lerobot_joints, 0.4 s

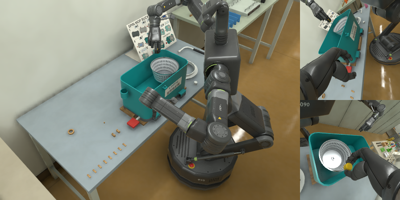R joints 130 51 -108 113 -43 62 132, 386 -115 986, 1 -1 -100, -17 99 -1, 20, tips 15 26 125, 24 61 126, 6 62 125, -10 43 56, -22 42 51. L joints 114 91 -95 118 126 -80 -59, 330 328 925, 0 0 -100, -7 100 0, 40, tips 15 -19 125, 24 -74 125, 6 -74 125, -10 -40 66, -21 -39 59. Torso joints 194. Base. Camera 217 1160 1848, 12 -70 -71, -99 -16 0
{"right_j1.pos": 130.4, "right_j2.pos": 50.6, "right_j3.pos": -107.9, "right_j4.pos": 113.0, "right_j5.pos": -43.4, "right_j6.pos": 62.3, "right_j7.pos": 132.5, "right_grip.pos": 21, "right_thumb_x.pos": 15.1, "right_thumb_y.pos": 26.5, "right_thumb_z.pos": 124.5, "right_index_x.pos": 24.3, "right_index_y.pos": 60.9, "right_index_z.pos": 126.1, "right_middle_x.pos": 6.1, "right_middle_y.pos": 61.8, "right_middle_z.pos": 124.9, "right_ring_x.pos": -10.1, "right_ring_y.pos": 43.3, "right_ring_z.pos": 55.6, "right_little_x.pos": -21.8, "right_little_y.pos": 41.6, "right_little_z.pos": 50.9, "left_j1.pos": 113.9, "left_j2.pos": 91.3, "left_j3.pos": -94.6, "left_j4.pos": 118.3, "left_j5.pos": 126.2, "left_j6.pos": -80.2, "left_j7.pos": -58.7, "left_grip.pos": 42, "left_thumb_x.pos": 14.6, "left_thumb_y.pos": -18.8, "left_thumb_z.pos": 124.5, "left_index_x.pos": 24.0, "left_index_y.pos": -74.2, "left_index_z.pos": 125.4, "left_middle_x.pos": 6.1, "left_middle_y.pos": -74.1, "left_middle_z.pos": 125.5, "left_ring_x.pos": -9.7, "left_ring_y.pos": -39.9, "left_ring_z.pos": 65.8, "left_little_x.pos": -21.0, "left_little_y.pos": -38.8, "left_little_z.pos": 59.3, "t1.pos": 194.2, "forward.pos": 0.0, "left.pos": 0.0, "turn_left.pos": 0.0}

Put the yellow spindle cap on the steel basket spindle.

{"right_j1.pos": 129.0, "right_j2.pos": 45.5, "right_j3.pos": -111.8, "right_j4.pos": 124.7, "right_j5.pos": -49.1, "right_j6.pos": 48.4, "right_j7.pos": 139.8, "right_grip.pos": 5, "right_thumb_x.pos": 18.4, "right_thumb_y.pos": 49.6, "right_thumb_z.pos": 117.5, "right_index_x.pos": 22.0, "right_index_y.pos": 47.8, "right_index_z.pos": 120.8, "right_middle_x.pos": 6.0, "right_middle_y.pos": 52.4, "right_middle_z.pos": 121.1, "right_ring_x.pos": -10.3, "right_ring_y.pos": 43.6, "right_ring_z.pos": 55.4, "right_little_x.pos": -21.4, "right_little_y.pos": 41.5, "right_little_z.pos": 51.2, "left_j1.pos": 113.9, "left_j2.pos": 91.3, "left_j3.pos": -94.6, "left_j4.pos": 118.3, "left_j5.pos": 126.2, "left_j6.pos": -80.2, "left_j7.pos": -58.6, "left_grip.pos": 42, "left_thumb_x.pos": 14.6, "left_thumb_y.pos": -18.8, "left_thumb_z.pos": 124.5, "left_index_x.pos": 23.9, "left_index_y.pos": -73.5, "left_index_z.pos": 125.4, "left_middle_x.pos": 6.1, "left_middle_y.pos": -74.2, "left_middle_z.pos": 125.5, "left_ring_x.pos": -9.8, "left_ring_y.pos": -39.9, "left_ring_z.pos": 65.5, "left_little_x.pos": -20.7, "left_little_y.pos": -38.8, "left_little_z.pos": 59.3, "t1.pos": 194.2, "forward.pos": 0.0, "left.pos": 0.0, "turn_left.pos": 0.0}
